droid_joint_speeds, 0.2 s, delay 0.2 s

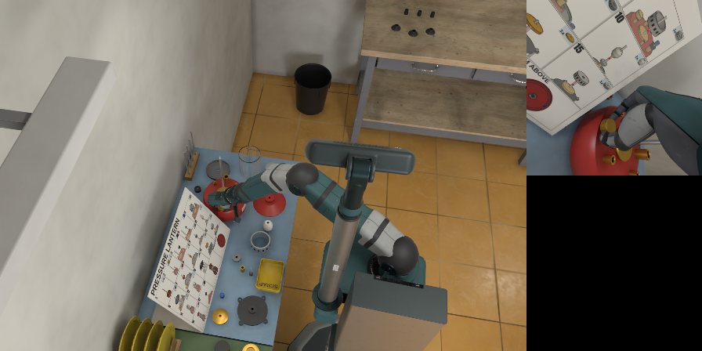R joints -66 67 79 -6 -25, 332 619 89, 27 -2 -96, 6 100 0, 15, tips 16 25 124, 15 67 125, 7 44 74. Torso joints 785. Base. Camera -653 230 1763, 57 13 -81, 21 -98 0

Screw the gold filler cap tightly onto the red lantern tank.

[0.01, 0.00, -0.01, 0.04, 0.19, 1.00, 0.000, 0.000, 0.000, 0.000, 0.000, 0.000, 0.000, 0.001, -0.013, 0.000, 0.000, 0.000, 0.00]
